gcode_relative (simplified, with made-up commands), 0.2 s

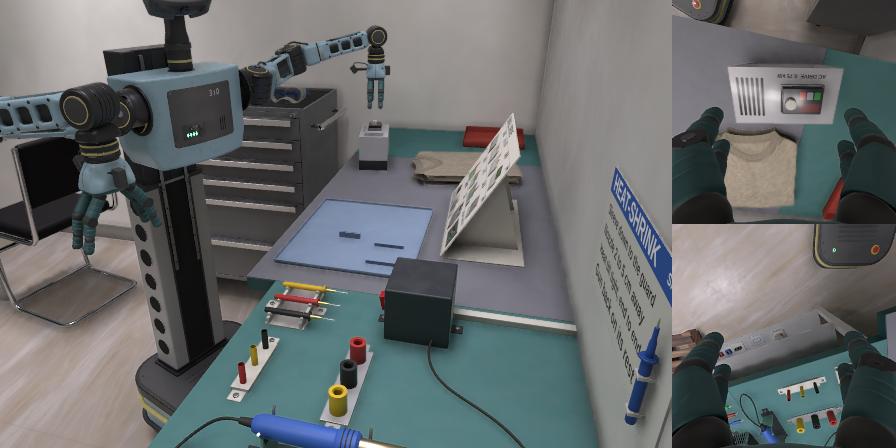R 379 -424 220, 0 0 -100, 0 100 0, 112, tips 19 -66 131, 19 66 131, -19 66 131, -19 -66 131. L 179 721 231, 0 1 -100, -51 86 0, 112, tips 19 66 131, 19 -66 131, -19 -66 131, -19 66 131. Base. Camera 1188 -839 602, -55 72 -42, 80 60 -2

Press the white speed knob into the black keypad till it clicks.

T1 G91 G1 X0.2 Y0.3 Z0.1
T2 G91 G1 X19.9 Y-34.1 Z21.0 A0.0 B0.0 C0.0 S111.1
